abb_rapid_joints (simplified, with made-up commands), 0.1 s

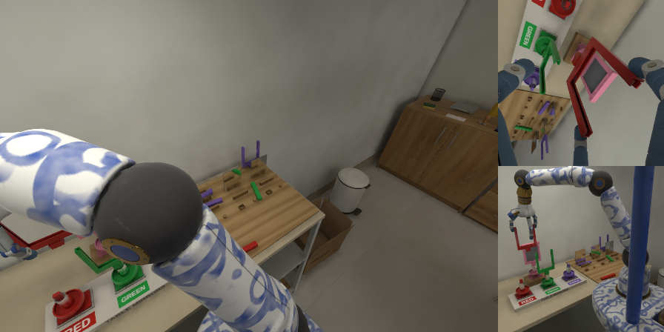R joints -41 20 4 70 -15 77 47, 485 323 1243, 32 -1 -95, 95 -1 32, 115, tips 0 -65 146, 58 32 146, -57 32 146. Torso joints 584. Base. Camera 9 101 1618, 62 -45 -65, -59 -81 0
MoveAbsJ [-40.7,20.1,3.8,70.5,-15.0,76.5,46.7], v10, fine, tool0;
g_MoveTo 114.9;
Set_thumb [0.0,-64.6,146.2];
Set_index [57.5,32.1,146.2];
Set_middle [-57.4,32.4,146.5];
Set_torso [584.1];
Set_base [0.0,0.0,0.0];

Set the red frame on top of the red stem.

MoveAbsJ [-44.5,23.0,4.5,72.1,-16.6,73.0,52.2], v300, fine, tool0;
g_MoveTo 100.4;
Set_index [42.5,30.1,148.2];
Set_middle [-42.6,31.1,147.5];
Set_base [0.0,-0.2,0.0];
